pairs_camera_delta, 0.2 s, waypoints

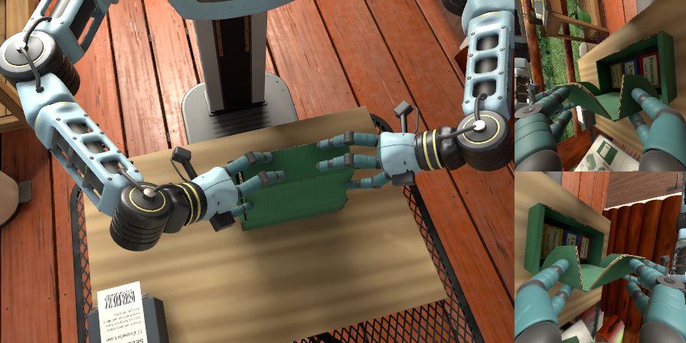R -1 19 663, 67 -17 72, 53 -57 -63, 80, tips 19 -50 131, 19 46 131, -19 46 132, -19 -48 131. L 140 -10 677, -80 14 58, 59 33 73, 84, tips 19 50 131, 19 -50 131, -19 -50 131, -19 51 131. Base. Camera 1560, 0 -40 -92

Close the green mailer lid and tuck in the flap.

R: position x=+1 y=-1 z=+0 rotation rx=-0.7 ry=+0.6 rz=+0.2 grip=-14 thumb thumb_x=-1 thumb_y=+7 thumb_z=+0 index index_x=+0 index_y=-8 index_z=+0 middle middle_x=+0 middle_y=-8 middle_z=+0 ring ring_x=+0 ring_y=+9 ring_z=+1 | L: position x=-1 y=+0 z=-1 rotation rx=+0.0 ry=-0.4 rz=+0.1 grip=-2 thumb thumb_x=-1 thumb_y=-2 thumb_z=+0 index index_x=+0 index_y=+0 index_z=+0 middle middle_x=+0 middle_y=+0 middle_z=+0 ring ring_x=+0 ring_y=-2 ring_z=+1 | base forward=+0 left=+1 turn_left=+0.0
